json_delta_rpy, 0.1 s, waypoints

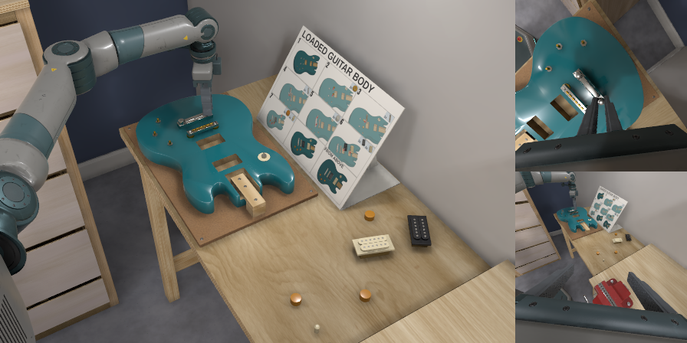R 551 -69 368, 14 73 -67, 98 -21 -3, 128. L 395 857 88, 0 0 -100, 6 100 0, 15. Base. Camera 491 -440 1101, 2 72 -70, 100 -4 -1

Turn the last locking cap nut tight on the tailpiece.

{"right": {"position": {"x": -0.1, "y": -0.6, "z": 0.0}, "rotation": {"roll": 0.1, "pitch": -0.1, "yaw": 0.0}}, "left": {"position": {"x": 0.4, "y": 0.1, "z": -0.2}, "rotation": {"roll": -0.1, "pitch": 0.0, "yaw": -58.0}, "grip": 0.07}, "base": {"forward": -0.5, "left": -0.1, "turn_left": 0.0}}
